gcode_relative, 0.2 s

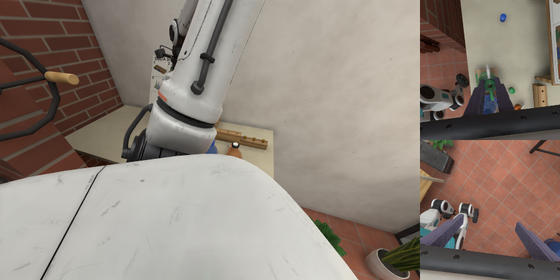R 264 -352 298, 0 0 -100, 0 -100 0, 128. L 67 594 265, -15 9 -98, 46 89 1, 23. Base. Head 79 38. Camera 86 84 533, 15 77 -62, 98 -19 0

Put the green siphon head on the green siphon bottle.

T2 G91 G1 X6.5 Y-19.1 Z11.7 A0.0 B0.0 C0.0 S11.2
